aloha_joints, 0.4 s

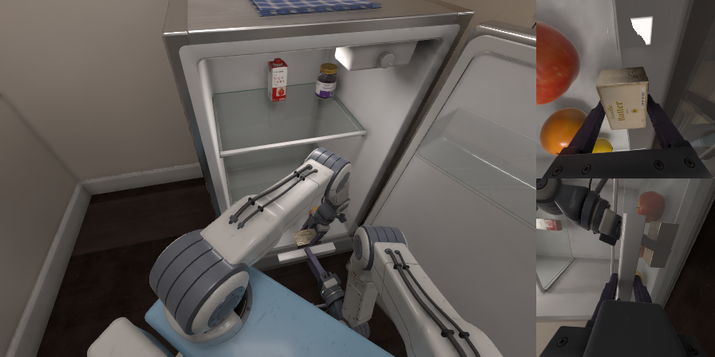R joints -29 107 99 -27 -107 79, 599 115 187, 57 82 -11, -7 -9 -99, 26. L joints -10 91 65 -16 42 160, 693 157 102, -25 23 -94, -69 -72 0, 62. Torso joints 221. Camera 227 42 961, 57 36 -74, 53 -85 0
[-0.178, 1.583, 1.134, -0.282, 0.739, 2.790, 0.77, -0.511, 1.865, 1.733, -0.471, -1.869, 1.371, 0.33, 0.221]

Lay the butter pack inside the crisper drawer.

[-0.178, 1.582, 1.135, -0.283, 0.738, 2.790, 0.93, -0.510, 1.858, 1.745, -0.467, -1.861, 1.366, 0.15, 0.221]
